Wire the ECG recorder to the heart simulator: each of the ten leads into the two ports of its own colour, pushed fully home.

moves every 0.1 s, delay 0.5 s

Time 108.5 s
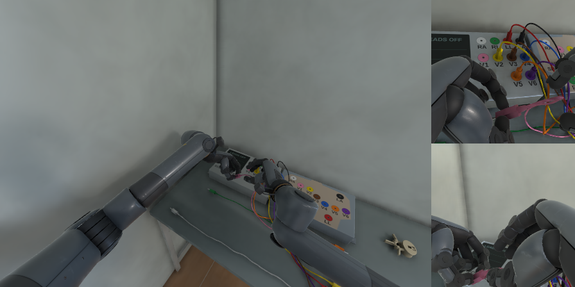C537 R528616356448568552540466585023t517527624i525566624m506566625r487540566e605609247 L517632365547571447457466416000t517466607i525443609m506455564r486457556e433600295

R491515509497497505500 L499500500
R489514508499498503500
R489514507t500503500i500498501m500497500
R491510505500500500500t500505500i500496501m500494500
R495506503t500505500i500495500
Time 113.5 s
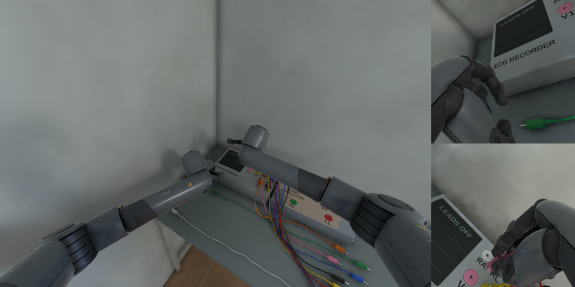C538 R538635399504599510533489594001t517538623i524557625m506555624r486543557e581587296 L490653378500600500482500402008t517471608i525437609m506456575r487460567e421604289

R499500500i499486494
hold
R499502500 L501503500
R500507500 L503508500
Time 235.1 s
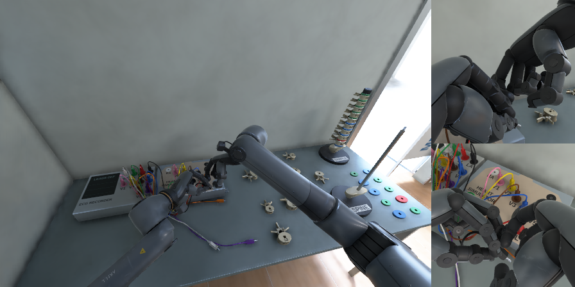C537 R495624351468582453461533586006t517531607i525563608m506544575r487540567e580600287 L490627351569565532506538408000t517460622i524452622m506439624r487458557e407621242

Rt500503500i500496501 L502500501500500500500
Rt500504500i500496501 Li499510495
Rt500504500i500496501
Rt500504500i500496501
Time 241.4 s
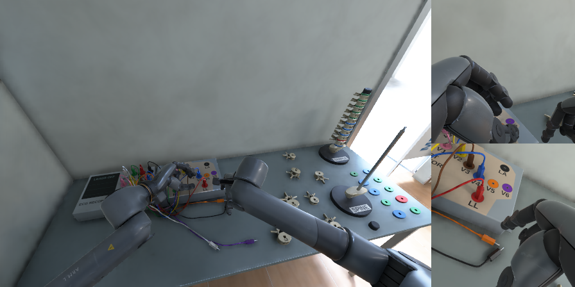C537 R511641347494599486494514599071t517487622i529605624m506544575r487540567e589606277 L478616348567568530508534406022t517472624i525434625m506434625r487460566e394612240

hold
hold
hold
R501506506
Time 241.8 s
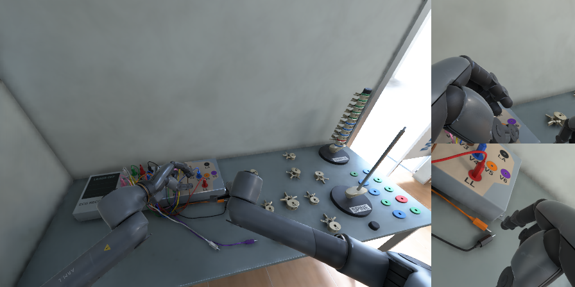C537 R515648346502599490494510599071t517487622i529605624m506544575r487540567e591606275 L477615347567568530508534406022t517472624i525434625m506434625r487460566e394612240

R502512511e498498504
R502519516
R502523518
R501521514
R500516509
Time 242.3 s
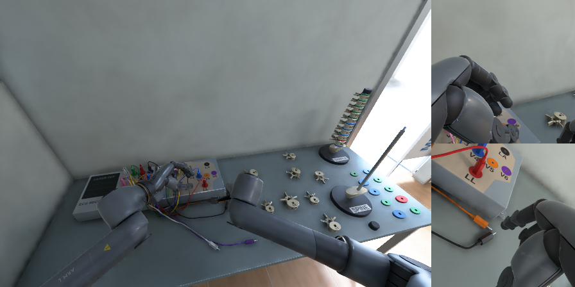C537 R515648346502599490494510599071t517487622i529605624m506544575r487540567e590607275 L477615347567568530508534406022t517472624i525434625m506434625r487460566e394612240

R500513504
R500512501
R500509500
R500506500
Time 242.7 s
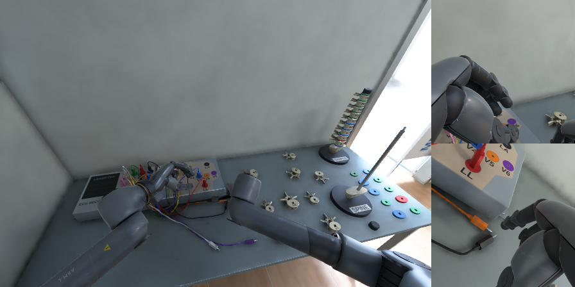C537 R516657353502599489494511599071t517487622i529605624m506544575r487540567e588607277 L477615347567568530508534406022t517472624i525434625m506434625r487460566e394612240

R501503499
R501502497
R501500494
R502499491t500509502i500498501
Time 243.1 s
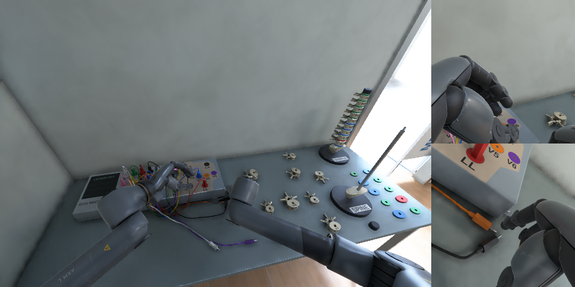C537 R515663354502599490494510599071t517487622i529605624m506544575r487540567e586608276 L477615347567568530508534406022t517472624i525434625m506434625r487460566e394612240

R502499489t500514502i499492501
R502500488t500516498i499489501
R501500487t500512494i499488500
R500500488t500511488i499489494
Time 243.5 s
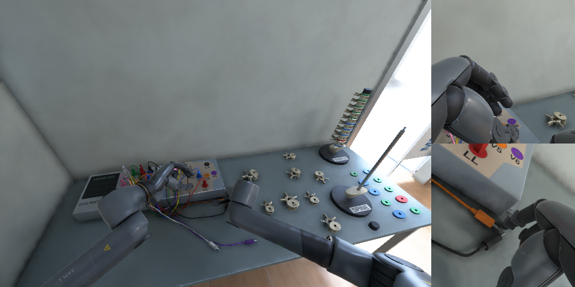C537 R516664354502599490494510599071t517487622i529605624m506544575r487540567e587609275 L477615347567568530508534406022t517472624i525434625m506434625r487460566e394612240

R499500488t500512486i499488488
R499500488t500511490i499488485e505499496
R499500489t500510495i499490490
R500499490t500510499i499490496
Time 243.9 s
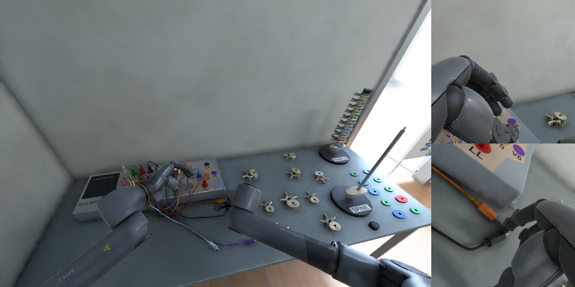C537 R517664349502599490494510599050t517503622i528595625m506544575r487540567e589609272 L477615347567568530508534406022t517472624i525434625m506434625r487460566e394612240

R501494494500501500500t500510500i499490499
R500489498500502500500t500503500i500497499
R500487501501505500500t500500499i500498498m500500499r500500499
R500489502503508500500t500494500i500498500m500500501r500500501
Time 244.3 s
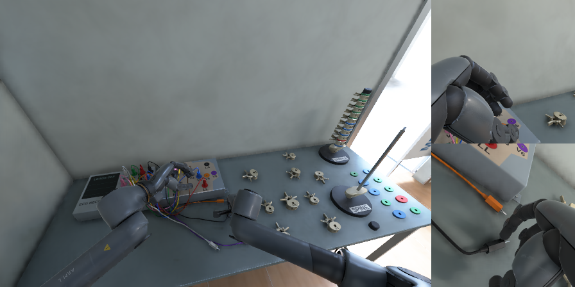C537 R516664343502599490494510599025t517519608i527576610m506544575r487540567e591610270 L477615347567568530508534406022t517472624i525434625m506434625r487460566e394612240

R501491502503509500500t500501500i500496501m500500501r500500501
R501493503503510500500i500496501r500500501
R501494504503510500500t500504500i500497500
R502495505503510500500t500504500i500498500r500500499
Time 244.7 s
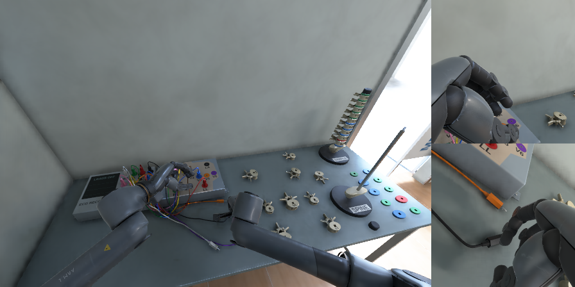C537 R516660342502600491498509600014t517526608i526569608m506544574r487540567e591610269 L477615347567568530508534406022t517472624i525434625m506434625r487460566e394612240

R503496506503510500500t501503498i500496498m500500499r500500498
R502498507503509500500t500499500i500499500r500500499
R502500508503507500500t500499500i500498500
R503502508502505500500t500505499i499495498m500500498r500500498
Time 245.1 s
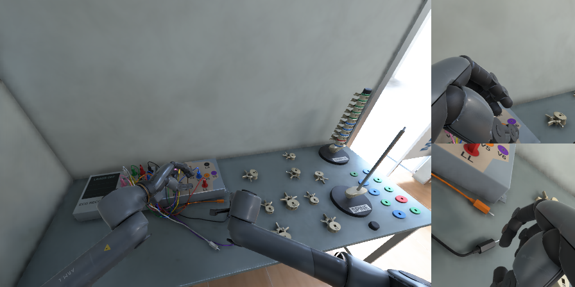C537 R517657343500600495512505599011t517527608i526565609m506544575r487540567e589612269 L477615347567568530508534406022t517472624i525434625m506434625r487460566e394612240

Rt500501500i500501500m500500501r500500501
Ri500503501m500500501
hold
R500500500
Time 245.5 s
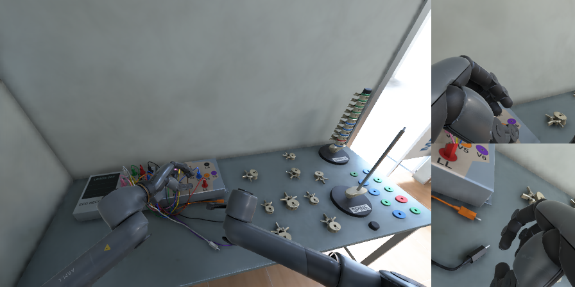C537 R518656346500600499524501597008t518528607i525562608m506544574r487540566e586613270 L477615347567568530508534406022t517472624i525434625m506434625r487460566e394612240

R500501500500499500500
R499503502500495500500
R498505503500490500500e507494503
R498506503500486500500e511492503
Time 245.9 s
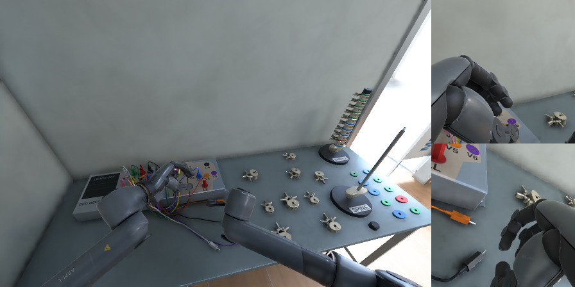C537 R518656348500600500527500596008t517529607i525563609m506544575r487540567e586613270 L477615347567568530508534406022t517472624i525434625m506434625r487460566e394612240

R498505502500483500500
R498505501500482500500
R499504502500482500500
R499504502500482500500
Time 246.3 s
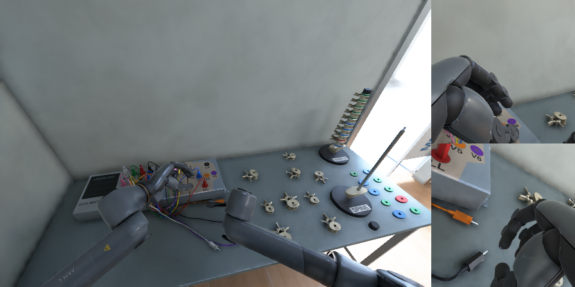C537 R518657348500600500520500598008t517529607i525563609m506544575r487540567e587612270 L477615347567568530508534406022t517472624i525434625m506434625r487460566e394612240

R499504502500482500500
R499504502500482501500
R499504502500482501500
R499505501500482500500
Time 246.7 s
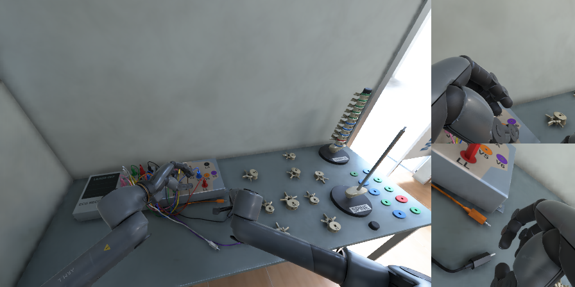C537 R517660349500600500494500600008t517529607i525563609m506544575r487540567e592608271 L477615347567568530508534406022t517472624i525434625m506434625r487460566e394612240

R499507502500483500500
R498513503500488500500e501493507
R497518504500494500500
R497517502
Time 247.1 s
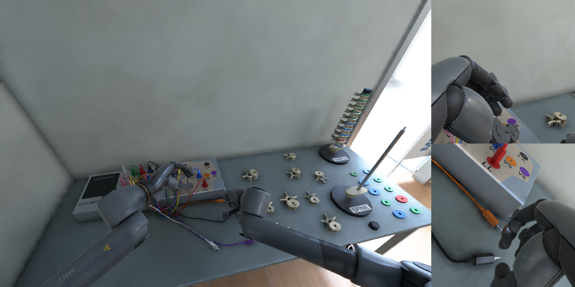C537 R516661350500600500467500594008t517529607i525563609m506544575r487540567e596604272 L477615347567568530508534406022t517472624i525434625m506434625r487460566e394612240

R499511501500499501500
R500505500
R500502499500500500500
hold
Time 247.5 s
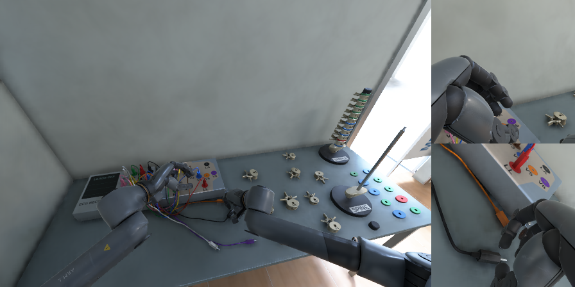C537 R515668351500600500450500587008t517529607i525563609m506544575r487540567e597602274 L477615347567568530508534406022t517472624i525434625m506434625r487460566e394612240

Rt500502500i500498500
Rt500505500i500495500
hold
Ri500496501
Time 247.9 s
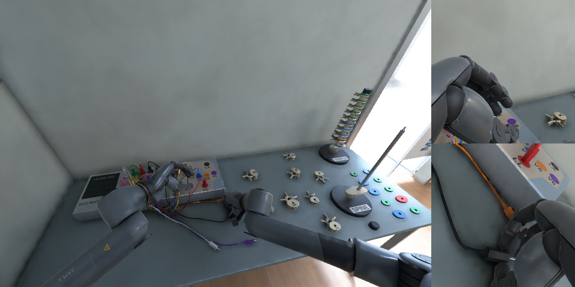C537 R515669352500600501449499586008t517529607i525563609m506544575r487540567e596603274 L477615347567568530508534406022t517472624i525434625m506434625r487460566e394612240

Rt500499500i500499500
Rt501503498i500495497m500500498r500500498
Rt501508496i499491495m500500497r500500497
Rt501510496i499491495m500500497r500500497
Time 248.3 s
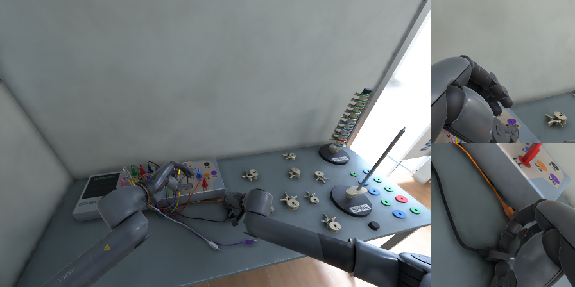C537 R515669352500600500449499586003t517533607i525560608m506544575r487540567e596603274 L477615347567568530508534406022t517472624i525434625m506434625r487460566e394612240

Rt501511496i499490496m500500497r500500497
Rt502511496m500500497r500500497
Rm500500497r500500497
Ri499490495m500500497r500500497
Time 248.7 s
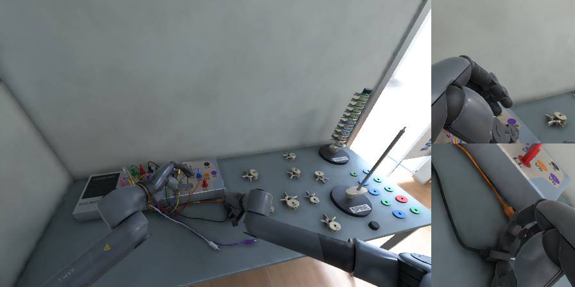C537 R515670351500600500449500586001t517533606i525557607m506544573r487540565e596603274 L477615347567568530508534406022t517472624i525434625m506434625r487460566e394612240

hold
R500499500m500500497r500501497
R499489500 L500499500
R498477501499501501500t503511495m500500497 L501498500e497496503
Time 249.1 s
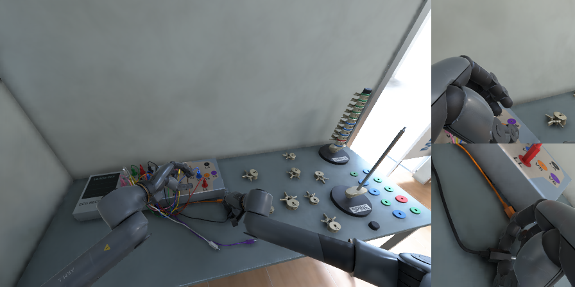C537 R515670351500600500449500586000t516534607i525556608m506544569r487540561e596603274 L477615347567568530508534406022t517472624i525434625m506434625r487460566e394612240

R495469502495504505500r500501499 L502498500e498497504
R493467502492508508500 L503499501e501501503
R493472502490510509500 L503500501
R493478502490510510500 L504501501
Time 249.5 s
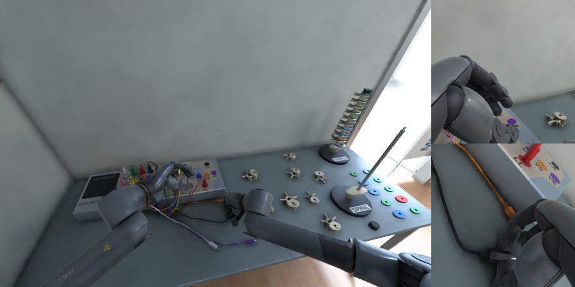C537 R515668351500600500450500586000t516534607i525556608m506544566r487541558e596602274 L477615347567568530508534406022t517472624i525434625m506434625r487460566e394612240

R493482502490510511500 L504502501
R493484502489511511500 L503502501
R493486502489511510500 L503502501
R493486502490510510500 L503502501
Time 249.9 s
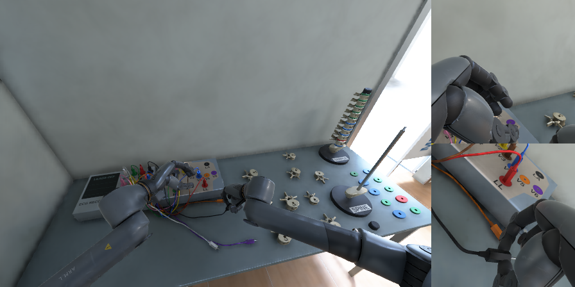C537 R512655352490599491458504591000t516534607i525556608m506544564r487542557e598598277 L478614348567568530508534406022t517472624i525434625m506434625r487460566e393611241

R492487502490510510500 L503503501
R492487502490511510500 L503503501
R490487502490511511500 L503502501
R489486501490510511500 L503502501
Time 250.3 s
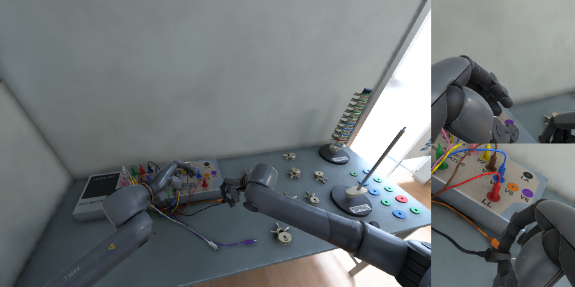C537 R508647352470592477473515595000t516534607i525556608m506544564r487542557e597598278 L480615348567568530508534406022t517472624i525434625m506434625r487460566e395613242

R487484501489510510500 L503503500
R484483502490510510500 L503503500
R482484502493507507500 L502502500
R484487501496504504500 L501501501
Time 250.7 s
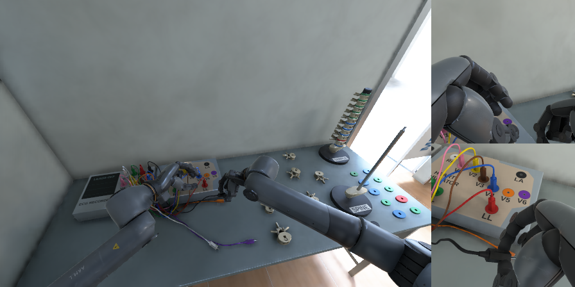C537 R503641353451582470485526595000t516534607i525556608m506544564r487542557e595600278 L481616349567568530508534406022t517472624i525434625m506434625r487460566e396614242

R490492501498502502500
R497497500 L500501500
hold
hold
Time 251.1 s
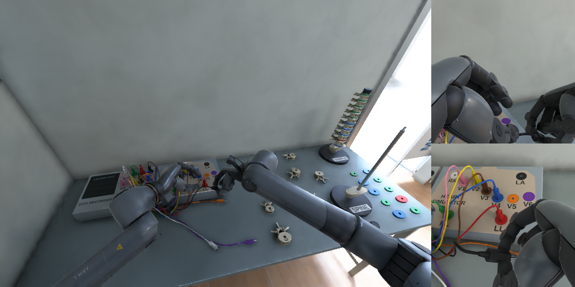C537 R497635353439572467492536593000t516534607i525556608m506544564r487542557e591601280 L482617349567568530508534406022t517472624i525434625m506434625r487460566e397615243

L503503500504503501500
L506507501509506503500
L506508501512508504500
L506507501514510504500
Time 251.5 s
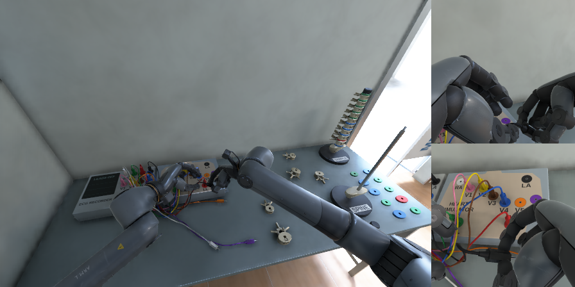C537 R494632353437570467493538592000t516534607i525556608m506544564r487542557e590601281 L482618349567568530508534406022t517472624i525434625m506434625r487460566e397615243

R500500500 L507508502514510504500
L509510503512508504500
L512513504507505502500
L514514505t500497500i500505500m500504500
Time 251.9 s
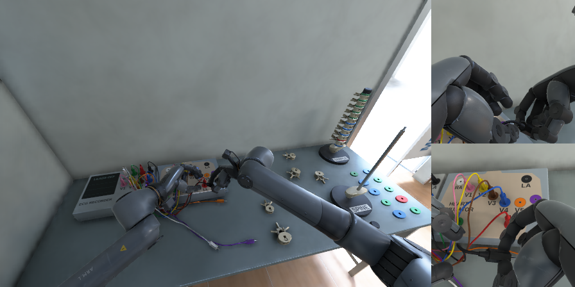C537 R495632353437570467493538592000t516534607i525556608m506544564r487542557e590601281 L484620349567566533497547412022t517472624i525434625m506434625r487460566e398615242

L511511504t500494500i499507500m500506500
L507507502500500500500i499507500m500506500
Rt504511495m500501499r500501499 Lt500495499i499506499m500506499
Lm500503499
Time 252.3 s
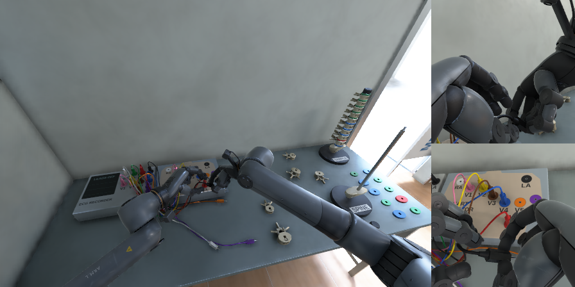C537 R495632353437570467493538592000t516534607i525556608m506544564r487542557e590601281 L489625351568564535486558420022t517472624i525434625m506434625r487460566e399616244

Lt501487496i499509497m500507497r500499499
Lt503478492i499514495m500510495r500500497
Lt503477491i499515494
Lm500508496r500500497
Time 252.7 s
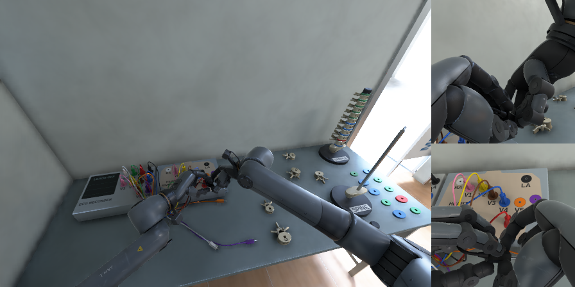C537 R494633353437570467493538592000t516534607i525556608m506544564r486542557e590601281 L491628352568564535486558420010t517466624i525440625m506441625r487460566e402618245

Lt503480492i499514495m500507497r500500497
Rt503509496i500492495 Lt503482493r500500497
R500499500t501503499i500497499 L499499500t503483493i499513495m500506497r500500497
R499498499t500499500i500501500 L498498499t503481493i499514495m500507497r500500497
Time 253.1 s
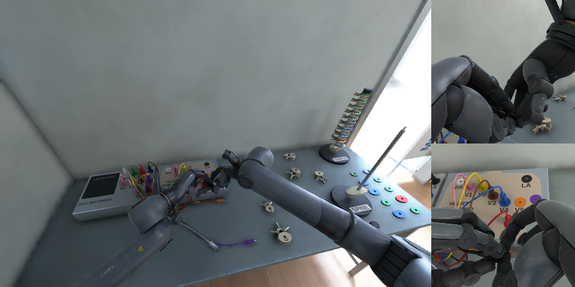C537 R494632353437570467493538592000t517534607i525556608m506545563r486543556e590601281 L491628352568564535486558420003t516462623i525441625m506445623r487460564e402618245

Rt500499500i500501500 Lt503480492i499515495m500508496r500499497
Rt500498500i500501500 Lt503479491
R501500501t500498500i500502500 Li499515494r500499499
R503499502t500494500i500506499m500499502r500499502 Lr500499499
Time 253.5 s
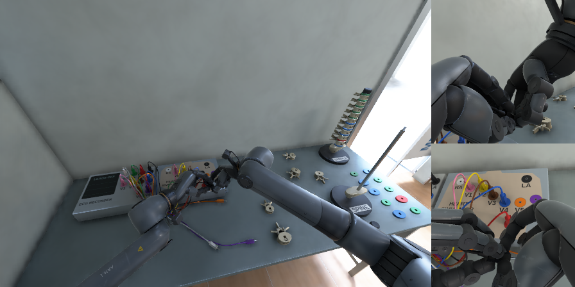C537 R494632353437570467493538592001t517533607i525557609m506545563r486543556e590601281 L491628352568564535486558420003t517463623i525441625m506445623r487460560e402618245

R507497503i501507499m500499505r500499505e505495501 Lr500499499
R510496504t500498500i500505500m500500506r500499505e507494500
R512495505t501500500m500500506r500499505
R512496506m500500506r500499505
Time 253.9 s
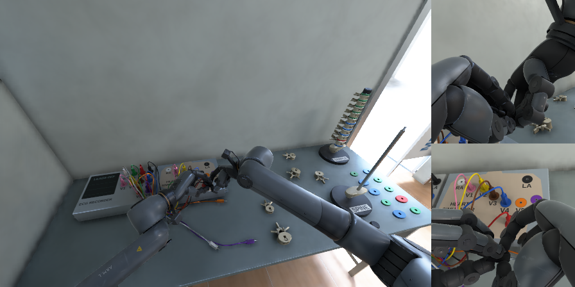C537 R494632353437570467493538592004t517531607i525559609m506545563r486543556e590601281 L491627352568564535486558420002t517462622i525441625m506445623r487459557e402618245

R507497504i500499500m500499505r500499504
Rr500499503
hold
hold
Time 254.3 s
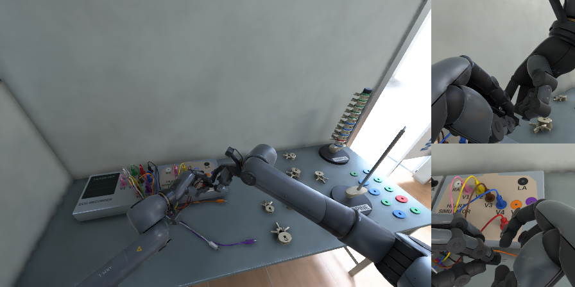C537 R498631355437570467493538592011t517527607i526566609m506544569r487542562e592599281 L491627352568564535486558420002t517462622i525441625m506445623r486458556e402618245

R503504497501500498500t500494500i501506500 L496493509499499501500
R506507494503499495500t500488502i501512500 L493487519498498504500
R507508494504498491500t500485506i502516506 L495485530496495509500t503478490i499515494m500509495r500499500
R506507495505497489500t499484512i501517513 L498487536493493512500t503480492m500508496
R504507496505497488500t499483514i501514514 L499488536491492514500t503478491
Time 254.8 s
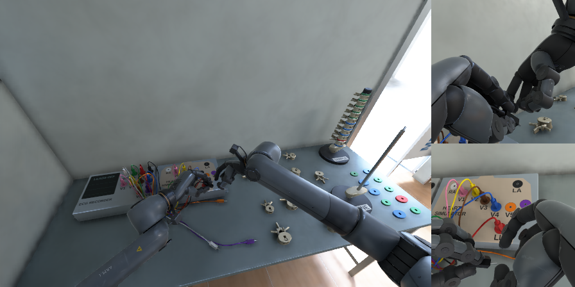C537 R500630356437570467493538592010t517527607i526565609m506543574r487540566e593598281 L491627352568565535486558420002t517462622i525441625m506445623r486458556e402618245

R503506496505497488500t500482510i501515509 L500492532491491515500t503475489i499517493m500510495
R502505495506497488500t500483503i501516503 L501494529492491515500t504472486i498519492m500511493e510480543
R502505496506497488500t500488498i501513499 L502496528492491515500t504471486m500512493
R502506497505497488500 L502497529491491515500
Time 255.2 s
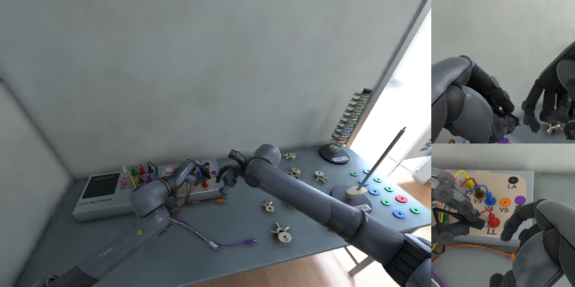C537 R503634354449580470495532595039t517509617i527586619m506543574r487540566e594598280 L488622365556576534485550414002t517462622i525441625m506446623r486457556e400612259

R502506496505497488500 L502499529491492515500
R502506496506497488500t501498500 L503501530491492515500
R501506496506497488500 L503503532492492515500
R501507496505497488500 L503509537492492515500
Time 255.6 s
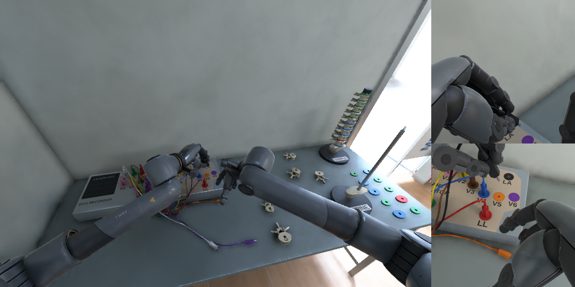C537 R505636352463589475496526597066t516490623i529603624m506543574r487540566e594596282 L488620377536588531487537408002t517462622i525441625m506446623r486457556e404604277

R501508497505497488500 L503517540493492513500
R502511497505497488500 L502529537496495508500
R503514497505497489500 L501538530499498504500
R501515497504498493500 L500536518
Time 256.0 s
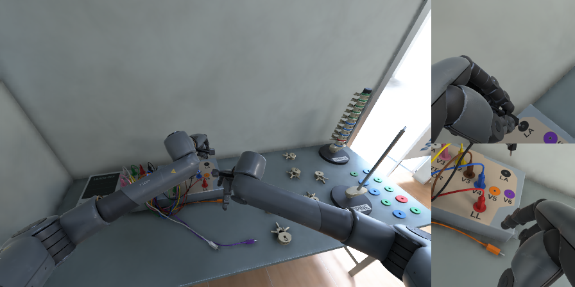C537 R506639351481596481496518598071t517487622i529605623m506543574r487540566e592595284 L488621390512597521492522403002t517462622i525441625m506446623r486457556e416596293

R501514497502499496500e498501500 L500527507
R501510498 L499515502
L500505500t503477490i499516493m500509495
Lt502480492i499515494m500508496
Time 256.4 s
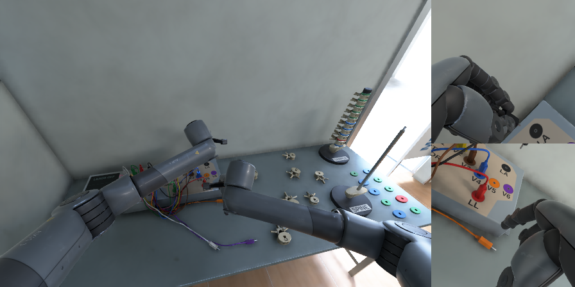C538 R507644350499599488494512599071t517487622i529606623m506543574r487540566e589595286 L488632405497599513498513401002t517462622i525441625m506446623r486457556e433590302

hold
hold
R500506502 L499506500
R499513506 L498512501500500499500
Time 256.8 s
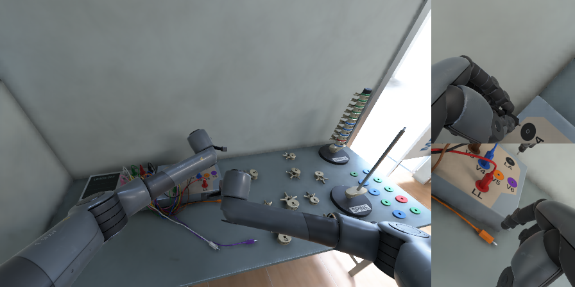C537 R508648349502599490494510599071t517487622i529606623m506543574r487540566e589596286 L488640407497599514498514401002t517462622i525441625m506446623r486457556e437592302

R499520509 L498513501
R499523510 L500509500
R499520508 L501507500
R499515506 L501505500
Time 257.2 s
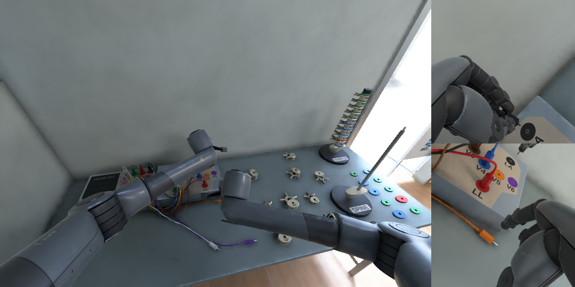C537 R508649350502599490494510599071t517487622i529606623m506543574r487540566e589596286 L488641407497599514498514401002t517462623i525442625m506446623r486457556e437592301

R499513503 L500505500
R500512501 L499505500e499499501
R500509500i500501500 L500506500
R500506500 L500508500
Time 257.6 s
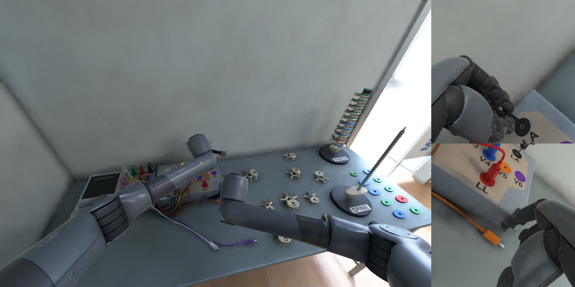C537 R507658354502599490494510599071t517487622i529606623m506543574r487540566e586599286 L487645407498599514498514401002t517462623i525442625m506446623r486457556e438594301

R500504501 L500510500t503476490i499516494m500509496
R500502500t499509502i499494502 L500510500t503473488i499518493m500510495
R501500495t500515502i499489501 L499513499t504471486i498519492m500512494
R503500490t500516498i499488501e508498497 L499515500m500512493
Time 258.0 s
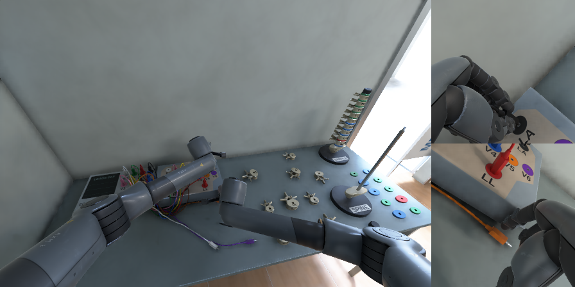C537 R507663354502599490494510599071t517487622i529605624m506543574r487540566e584600286 L487647408498599515498514401002t517462623i525442625m506446623r486457556e438594301

R503500487t500512494i499490498 L499515500
R503501487t500511488i499491492 L499518500
R503502488t500512487i499488486 L499518500
R503503489t500511490i499489486 L499518500
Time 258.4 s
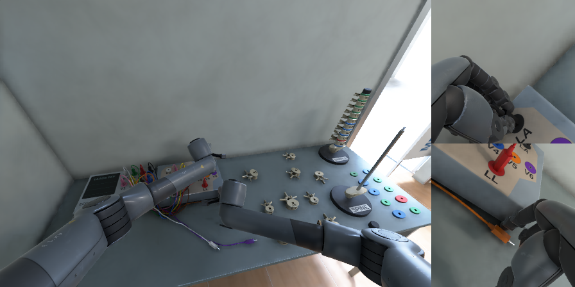C537 R507664354502599490494510599059t517495624i528599626m506543574r487540566e584601285 L487650408498599515498515401001t517461622i525441625m506445623r486457556e439594301

R502503495t500510495i499490492
R501502500t500509498i499490497
Rt500510499i499489499
Rt500500499i500499499
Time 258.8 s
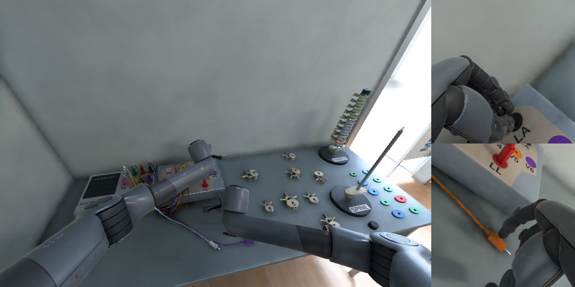C537 R509663348502600491494509599034t517513613i527583617m506543574r487540566e588601284 L487650409498599516498516401001t517461622i525441625m506445622r486457556e440595302

Rt501502499i500497498m500500499r500500499
Rt500497500i500496500m500500501r500500501
R500503504t500501501i500496501r500500501
R500504506t500503501i500497501
